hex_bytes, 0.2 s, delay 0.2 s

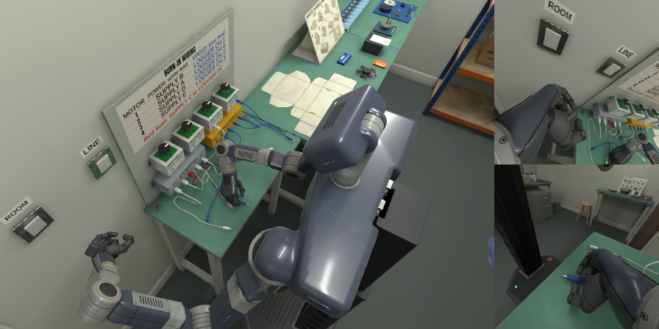R 7 1200 681, 45 88 -17, -27 -5 -96, 9, tips 17 30 106, 18 64 107, 7 44 74, -10 41 66, -22 39 59. L -325 845 366, 37 48 79, 93 -26 -28, 11, tips 17 -28 106, 17 -66 108, 7 -43 74, -10 -40 66, -21 -39 60. Base. Camera 1216, 2 81 59, 100 -2 0

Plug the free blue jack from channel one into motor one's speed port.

7F281883A800800800F4D800800800800800800800800800800800800800800800800800800800800800E25800800800800800800800800800800800800800800800800800800
